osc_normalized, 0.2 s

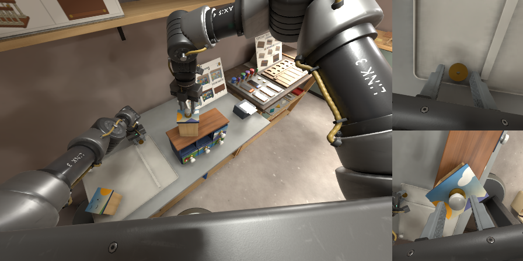R 538 -2 386, 0 0 -100, -45 -89 0, 40. L 630 328 22, 0 0 -100, -52 85 1, 43. Base. Camera 123 -5 795, 59 -5 -81, -8 -100 0

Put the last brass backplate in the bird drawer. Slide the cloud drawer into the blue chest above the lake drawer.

[0.002, 0.000, -0.059, 0.000, 0.000, 0.000, 0.27, 0.001, -0.001, -0.017, 0.004, 0.002, -0.013, 0.94, 0.000, 0.000, 0.000]
